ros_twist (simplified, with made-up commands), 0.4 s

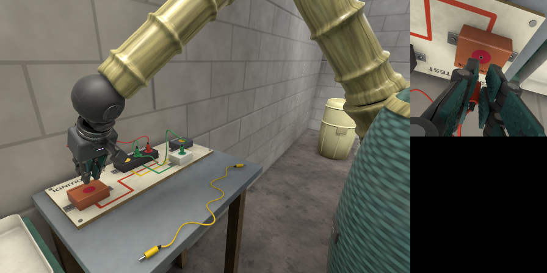R 763 116 952, 52 -12 -85, 22 98 0, 12. Camera 316 399 1221, 39 -85 -36, -91 -42 2

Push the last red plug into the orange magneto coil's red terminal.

twist: {linear: {x: 0.001, y: -0.001, z: -0.057}, angular: {x: 0.00, y: 0.00, z: 0.00}}
gripper: {position: 0.000}
